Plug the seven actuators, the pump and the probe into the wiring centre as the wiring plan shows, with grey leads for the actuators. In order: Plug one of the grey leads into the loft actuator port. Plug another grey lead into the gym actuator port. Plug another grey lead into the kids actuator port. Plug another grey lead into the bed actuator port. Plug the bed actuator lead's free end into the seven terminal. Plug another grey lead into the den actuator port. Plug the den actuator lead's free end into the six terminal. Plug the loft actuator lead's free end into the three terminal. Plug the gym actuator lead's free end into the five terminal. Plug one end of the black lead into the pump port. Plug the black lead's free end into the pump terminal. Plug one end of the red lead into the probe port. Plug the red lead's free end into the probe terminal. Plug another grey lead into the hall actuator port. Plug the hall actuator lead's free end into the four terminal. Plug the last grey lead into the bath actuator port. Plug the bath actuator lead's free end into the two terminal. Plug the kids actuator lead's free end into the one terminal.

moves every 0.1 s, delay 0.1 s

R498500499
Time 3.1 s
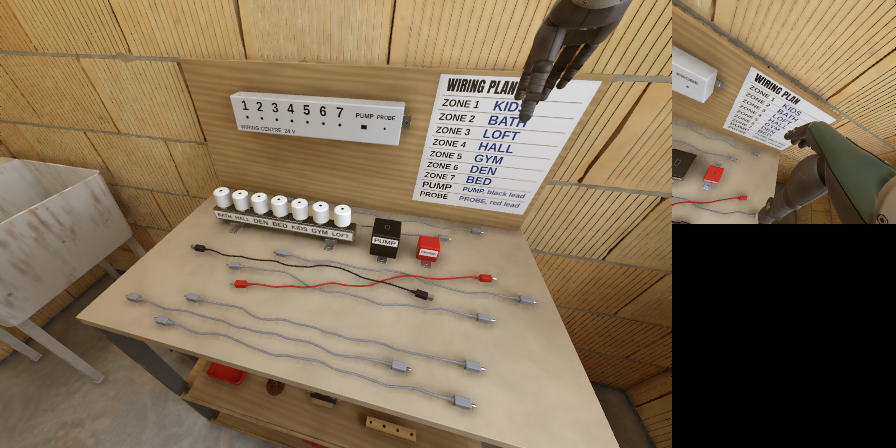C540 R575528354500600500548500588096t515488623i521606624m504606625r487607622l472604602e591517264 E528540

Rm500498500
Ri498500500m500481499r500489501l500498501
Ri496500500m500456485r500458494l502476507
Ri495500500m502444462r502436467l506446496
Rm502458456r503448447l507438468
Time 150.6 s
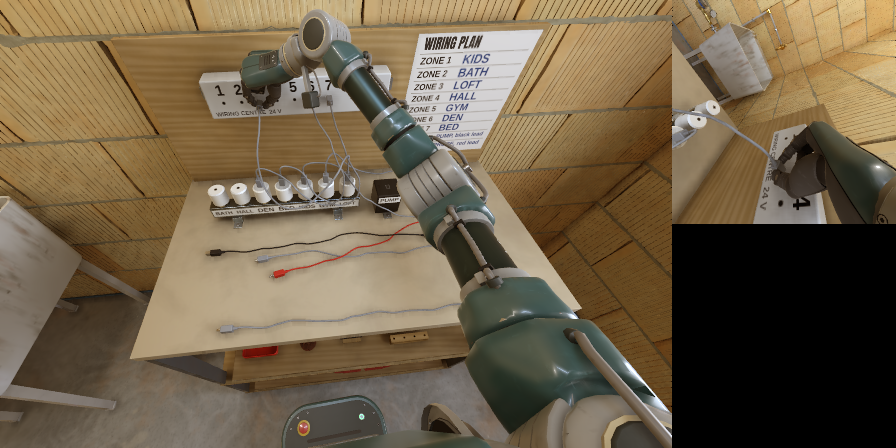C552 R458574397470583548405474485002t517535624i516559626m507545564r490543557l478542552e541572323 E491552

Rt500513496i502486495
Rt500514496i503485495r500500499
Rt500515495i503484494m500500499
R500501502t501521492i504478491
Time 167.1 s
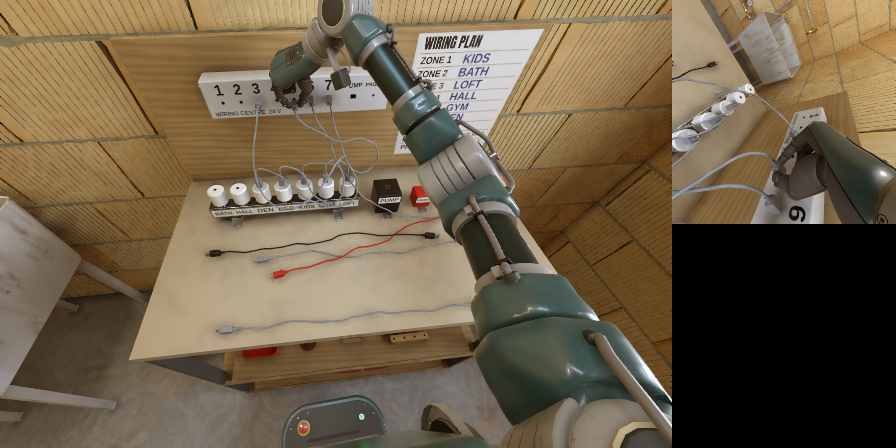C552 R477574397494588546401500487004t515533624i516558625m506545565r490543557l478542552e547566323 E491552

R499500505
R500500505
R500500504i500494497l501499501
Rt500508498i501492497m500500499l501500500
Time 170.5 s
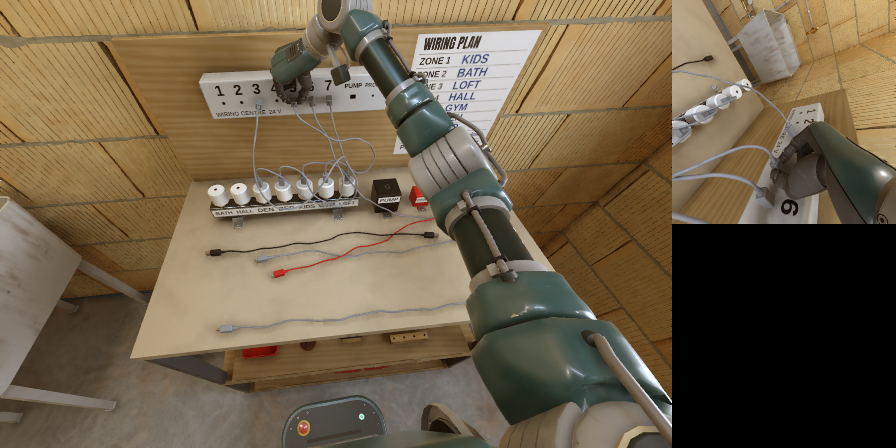C552 R477574402493588547401500485004t520533624i516560626m506545562r490543556l478541551e544564324 E491552

R502502489t500498500i500502500
R502502484t500497500i500503499e513506499
R501499483i500503499
R500499487
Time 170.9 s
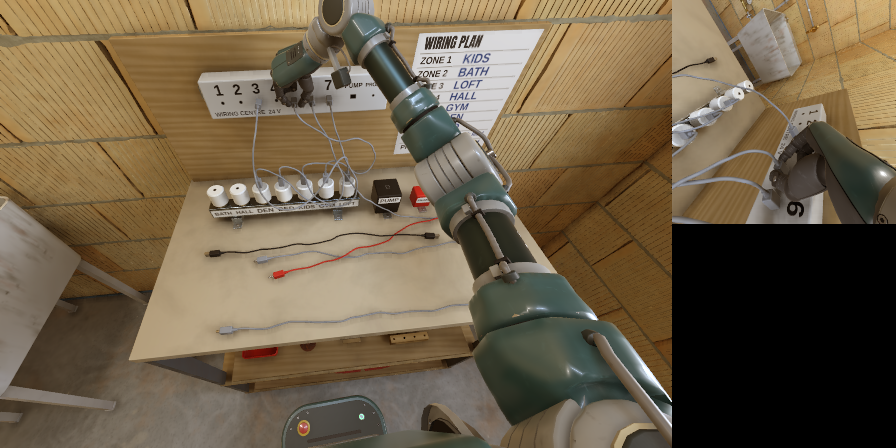C552 R478574396494588547401500487008t519531624i516563625m506545562r490543556l478541551e549566323 E491552

Rt499499500m500500502r500499502l500499501
Rt498499500m500497504r500498505l501497503
Rt497499500i500501500m500499507r500499504l501498505
Rt497499500m500500504r500497504
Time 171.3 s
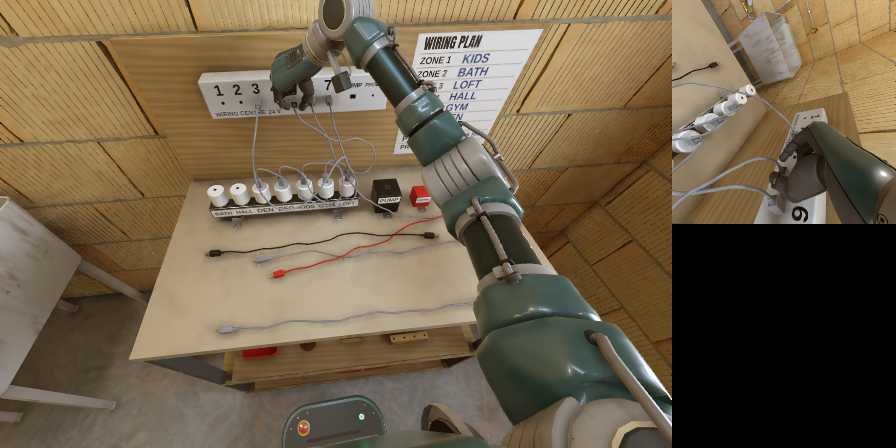C552 R478575395494588547401500487009t518530624i515564625m506543565r490542559l478539553e550567323 E491552

Rm500500503r500499505l500500502
R499500499t499503501i500497501m500500506r500499506l500500504
R499501499t499503501r500500504
R499502499t499504500i500496500
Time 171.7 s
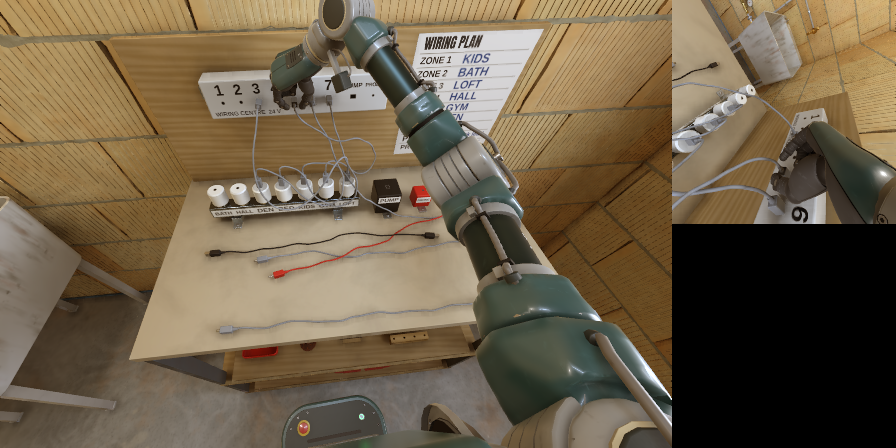C552 R478575396494588547401500487008t516530624i516564626m506543571r490540565l478539558e550567323 E491552

Rt499505500i500493500
Rt500505500
Rt500505500i501494500
R499499500t500505500i501493500
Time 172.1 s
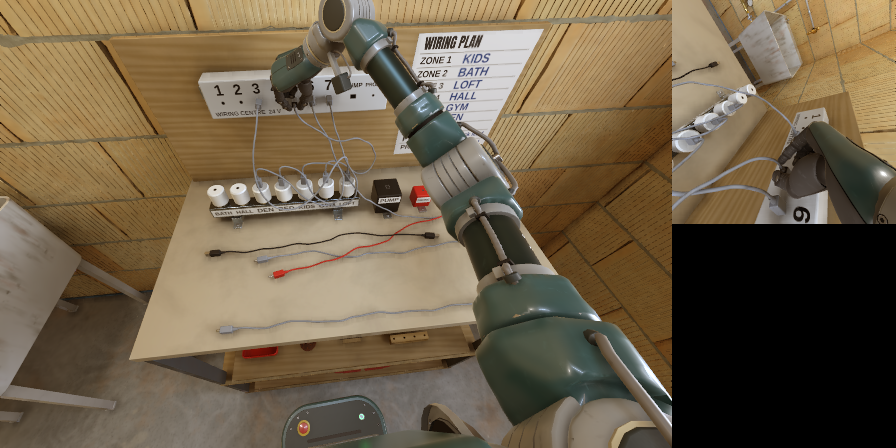C552 R478575396494588547401500487000t515536625i516557626m506543574r490540566l478539559e550567323 E491552

R499499501t500505500i501494500
R499500503t500501499i500497499
R500500505t500510497i502489497m500500499r500500499l501500499
R500501507t500518494i503482494m500500497r500500497l501500497
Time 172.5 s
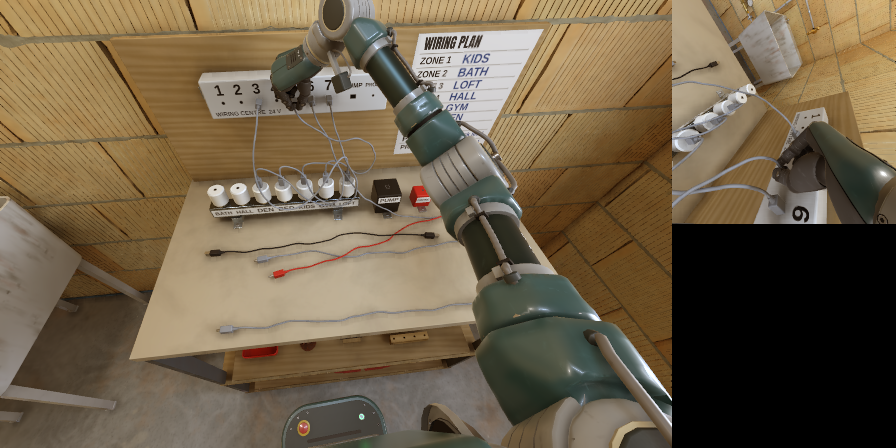C552 R478575397494588546401500486000t517536625i517553626m506543574r490540566l479539559e549567324 E491552

R501501509t500522493i503480492
R501502509t500522492m500500497r500500497
R501501508m500500497r500500497l501500498
Rm500500497l501501498
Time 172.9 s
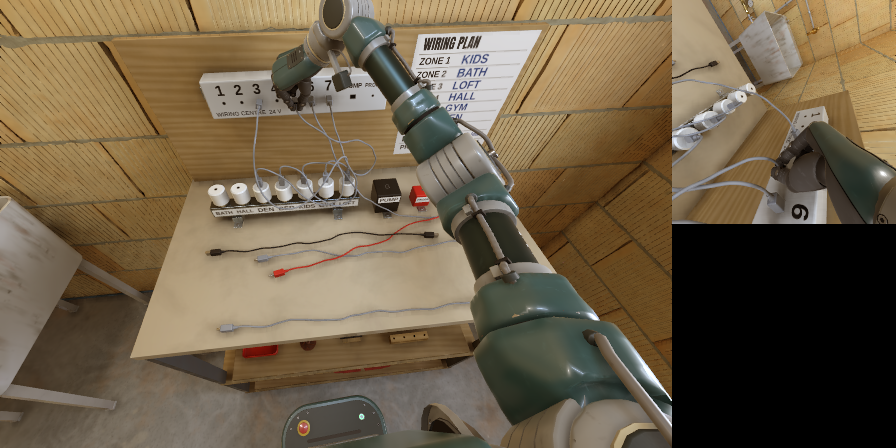C552 R478575399493589546401500486000t519538625i519552626m506543571r490540563l479539556e547566325 E491552

Rm500500497r500500497l500501498
Rm500500497r500500497l500500498
hold
R500501508m500500497r500501497l500501498
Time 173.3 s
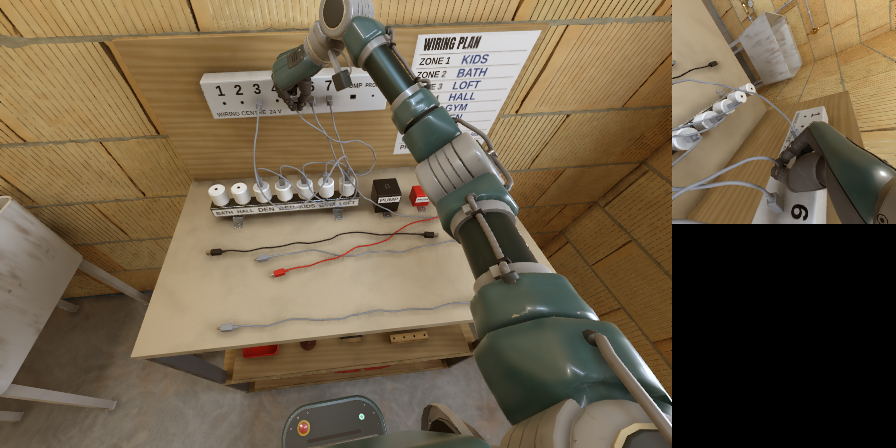C552 R478575399493589546401500486000t519538625i519552626m506543567r490540559l479540554e547566325 E491552

R499501508
hold
R500501508m500501498r499501499l500501499
hold
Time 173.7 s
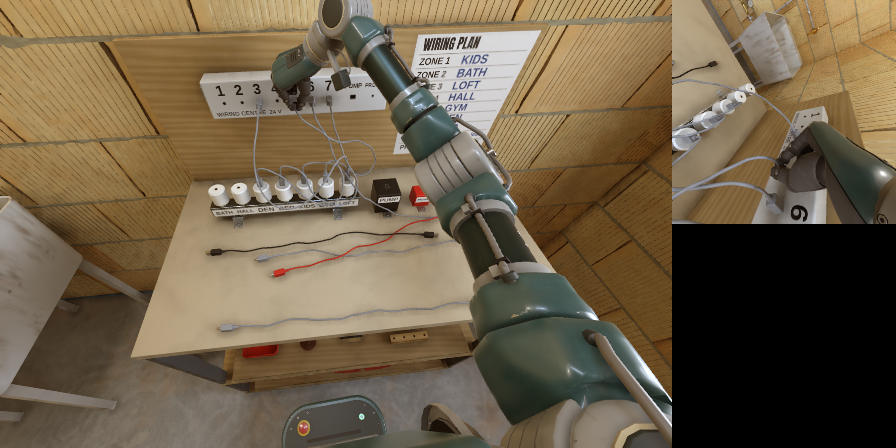C552 R477575399493589546401500486000t520538625i519552626m506544564r490541557l479541552e547566325 E491552

hold
R500501510m500501499r500502499
R500500512
hold
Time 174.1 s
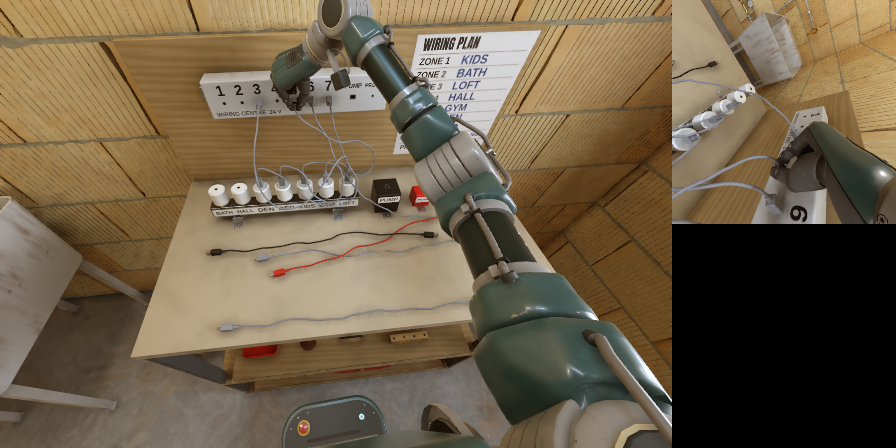C552 R477575400494589545401500486000t521539625i519552626m506545562r490543556l478542551e546565326 E491552

hold
R500500506
R499500501t496513495i500487495m500499503r500499502l500500501
R499500500t495500498i498500498m500498507r500499504l501497503
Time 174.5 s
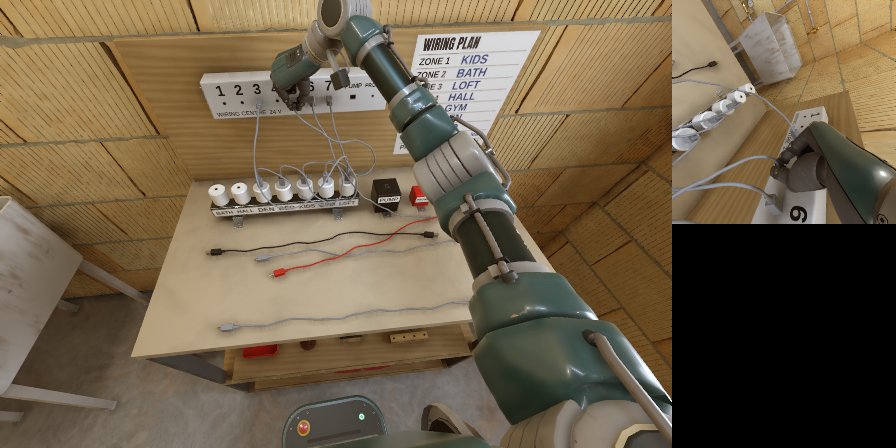C552 R477575398494589546401500486000t520538625i518553626m506544564r490542557l478542552e547566324 E491552

Rt495491499i497513500m500500508r500497507l501498507
Rt495490499i497514499m500500509r500498508
Rt495490500i497514500l500500504
Rt497494500r500500502l500500502
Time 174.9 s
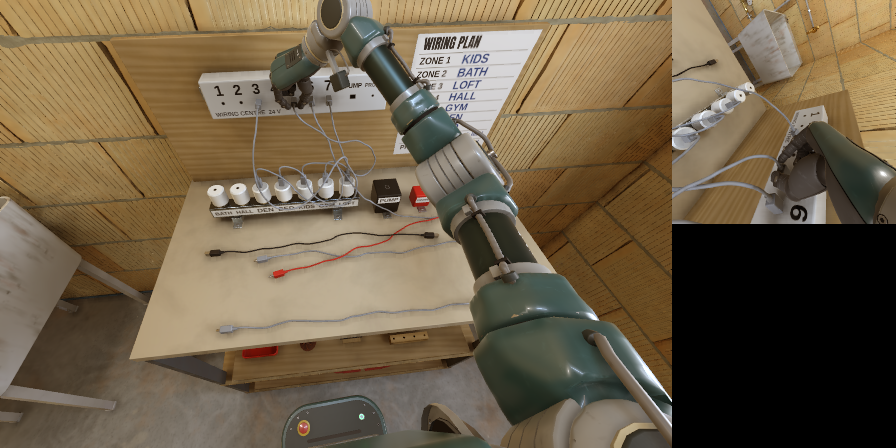C552 R477575398494588546401500487010t515529624i515565625m506544573r490540565l479539558e547566323 E491552

Rt500499500i500501500r500500501
Rt501501500i500498500l500500501
hold
R499499497
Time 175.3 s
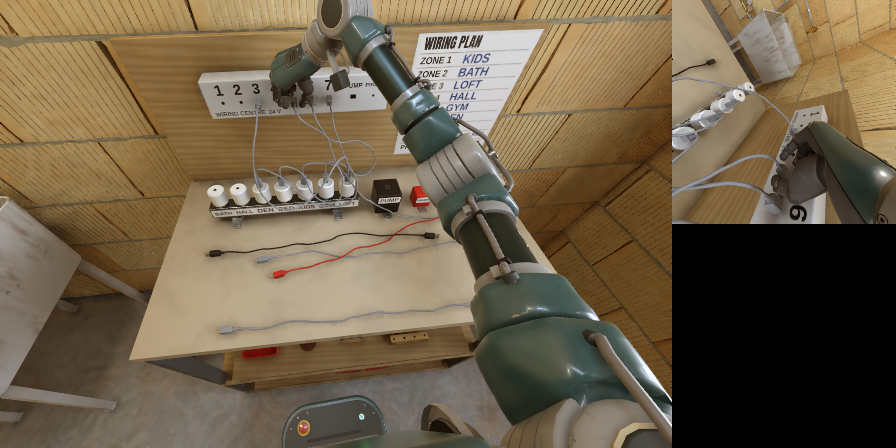C552 R477575398494588547401500487011t515528624i515565625m506544574r490540566l478539559e548566323 E491552

hold
hold
hold
R501489488t500496500i500504500
R500479477499501500500
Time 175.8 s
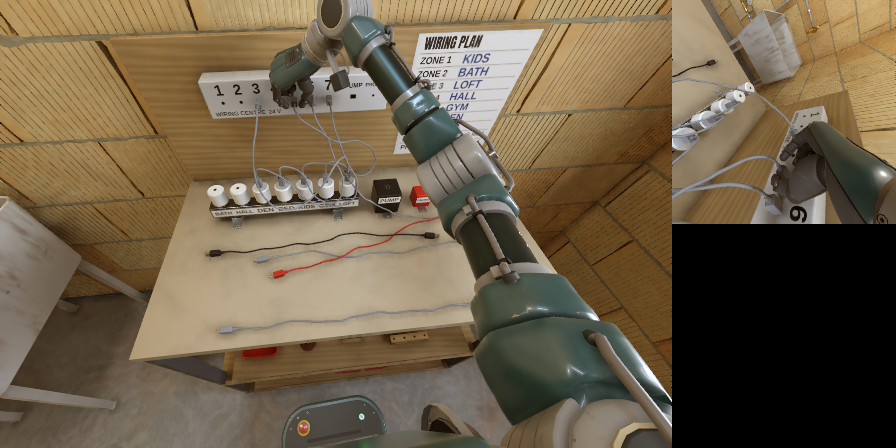C552 R477574396494588546401500487012t515528624i515566625m506544574r490540566l478539559e549566323 E491552

R493476468497504502500
R483482464495508504500
R474491463492512506500
R468499465491514507500
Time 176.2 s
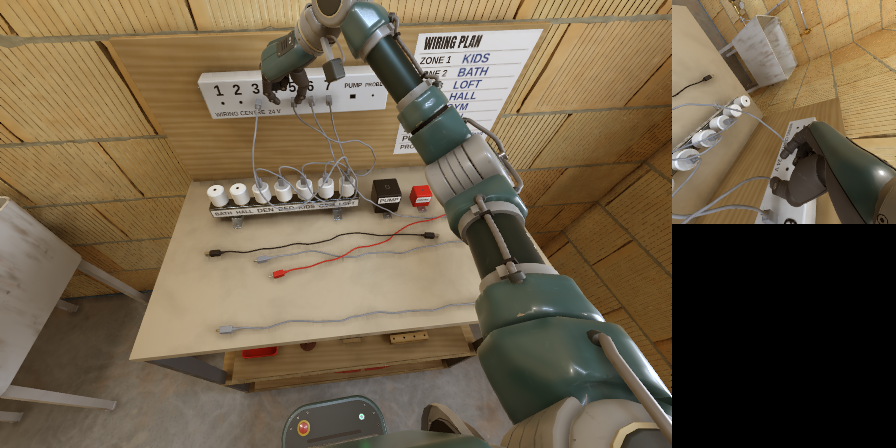C552 R471566382493591541400494497017t515525624i515569625m506544574r490540566l478539559e551568323 E491552

R467505467490515507500
R469508467490516507500
R472511466490516507500
R475516466490515507500
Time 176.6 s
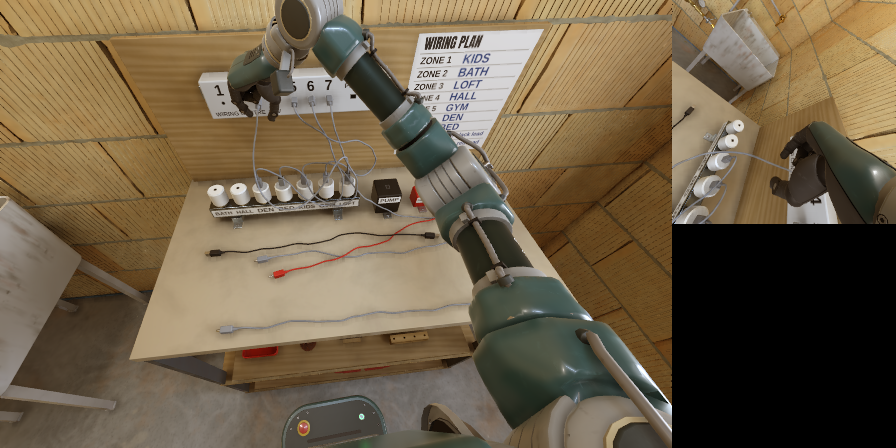C552 R459570368492595530403485521017t515525624i515569625m506544574r490540566l478539559e547573322 E491552

R477519467491515507500
R478521468491515508500
R479524468490515508500
R480526468490515507500
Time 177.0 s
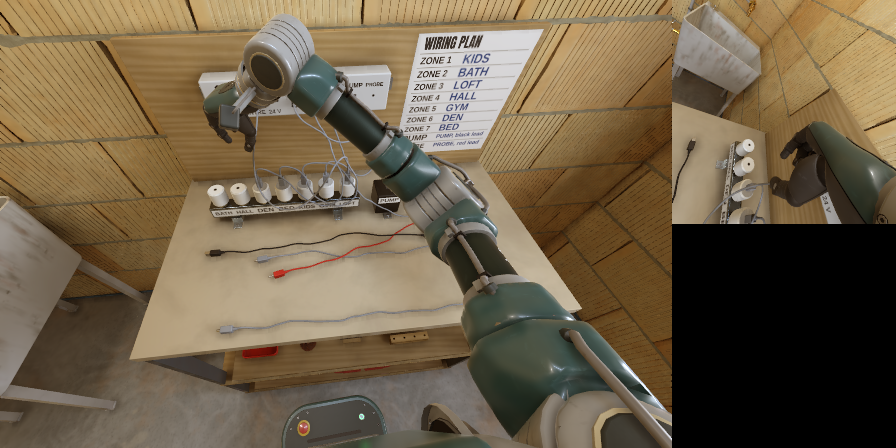C552 R451578357487597521411479541017t515525624i515569625m506544574r490540566l478539559e544583319 E491552

R481527468490516507500
R482528467490516507500
R483529468490515507500
R484529469491515507500
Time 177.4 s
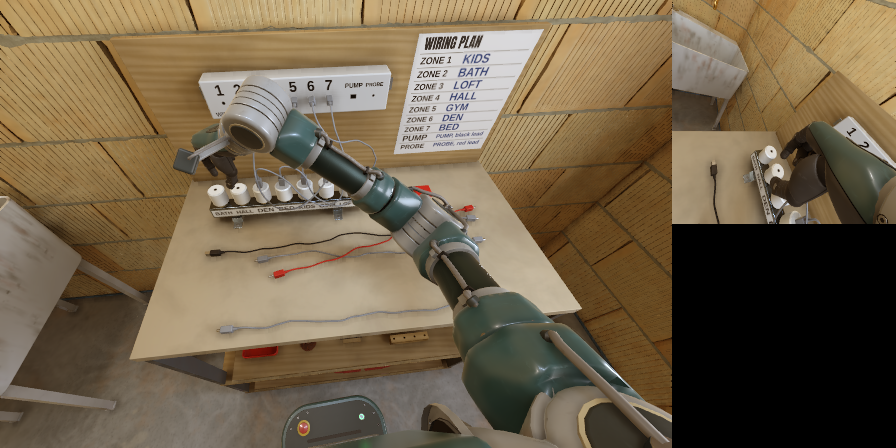C552 R442591342479597509427478565017t515525624i515569625m506544574r490540566l478539559e539595314 E491552

R484529470491515507500e489527484
R484530472491515507500
R484530475490515507500
R484529478490515507500
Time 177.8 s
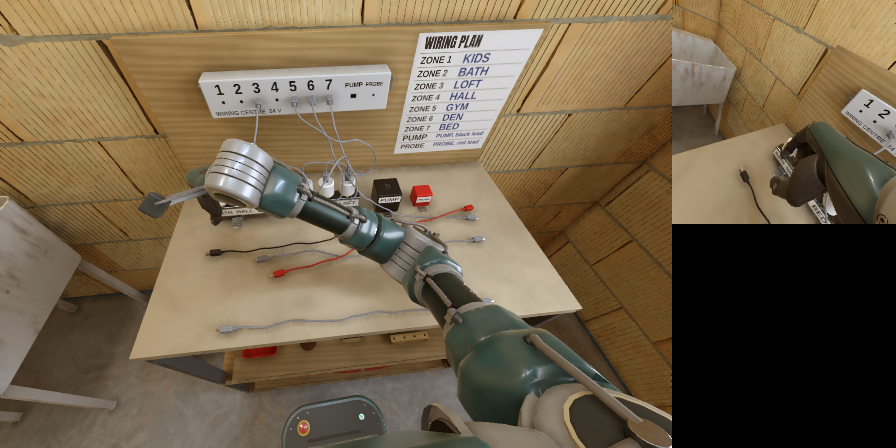C552 R436601331471596502443480580017t515525624i515569625m506544574r490540566l478539559e534606306 E491552

R485529483491515507500
R486529488491515507500
R486528497490515507500
R486526507490515507500
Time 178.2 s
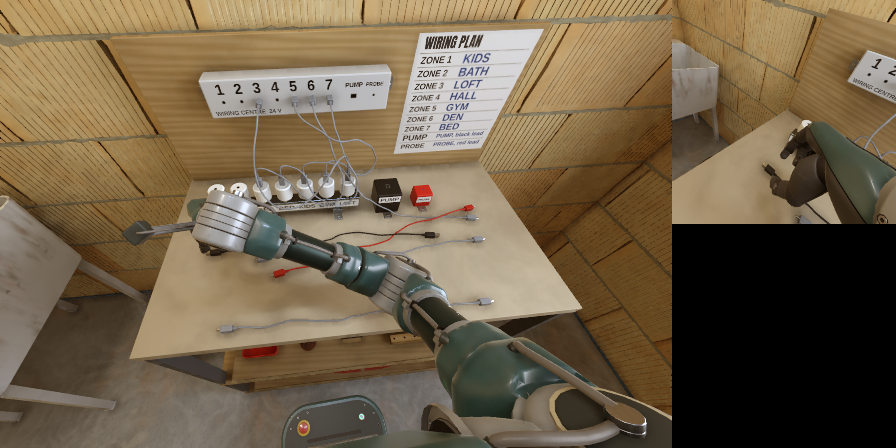C552 R430613325460592496463488592017t515525624i515569625m506544574r490540566l478539559e529616297 E491552

R488526521491515507500e492507489
R490527530492515507500e499498502
R493531528494511505500e502498503
R496535519496507503500e502504496
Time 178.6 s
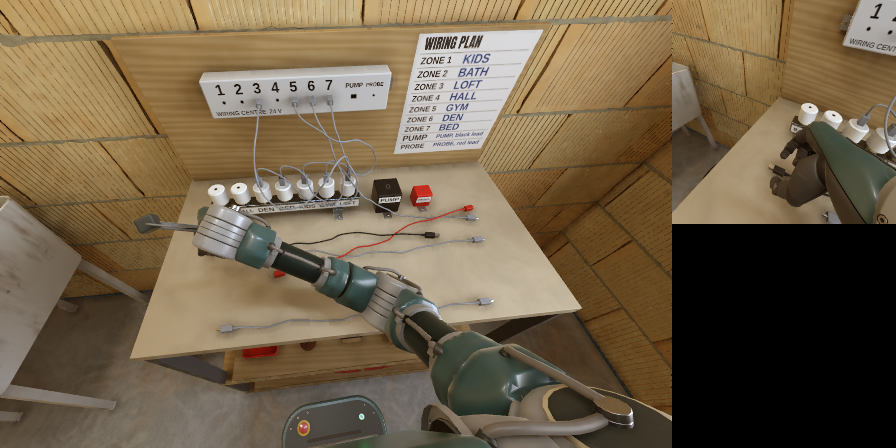C552 R425625335450587494484498599017t515525624i515569625m506544574r490540566l478539559e528617295 E491552

R498534507498504502500e503508491
R499529501
R500517499
hold
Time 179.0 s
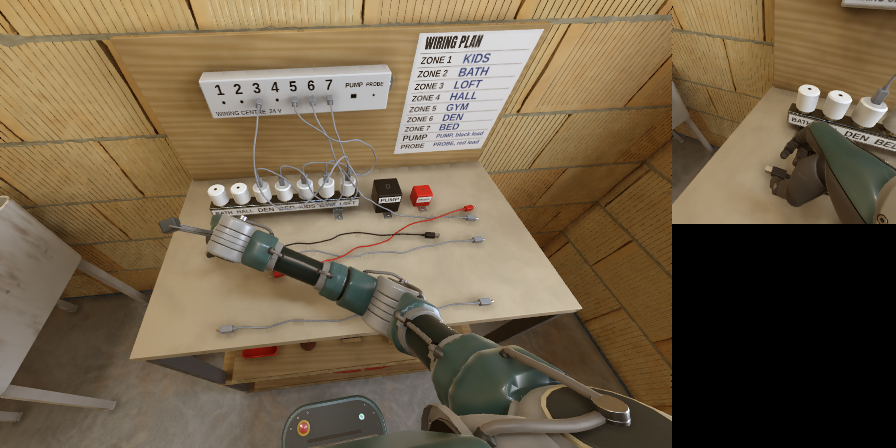C552 R424638338448585494489500599017t515525624i515569625m506544574r490540566l478539559e529620291 E491552

hold
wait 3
R500500501
hold
hold
